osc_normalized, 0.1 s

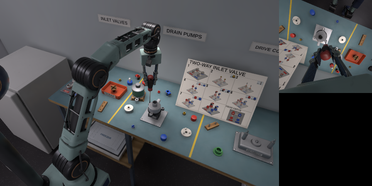R 550 -97 244, 0 -1 -100, -57 82 -1, 31. Base. Camera -159 -410 868, 65 35 -68, 45 -89 -2

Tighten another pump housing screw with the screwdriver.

[-0.001, 0.002, 0.000, -0.004, -0.003, -0.332, 1.00, 0.000, 0.000, 0.000]
